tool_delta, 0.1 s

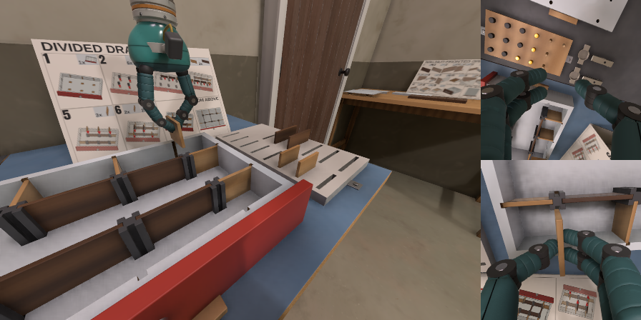R -132 92 307, -4 100 -3, -78 -5 -62, 0, tips 0 -9 144, 12 8 146, -12 8 146. L -460 -45 -29, 1 100 0, -81 0 58, 31, tips 0 25 145, 12 -23 147, -12 -23 147. Base. Head -30 30. Camera 190, 0 50 87, 100 0 0

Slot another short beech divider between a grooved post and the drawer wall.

R500500500t500520488i500482491m500483492 L500500500500500500501t500501500i500499500m500499500 B500500500 E501500
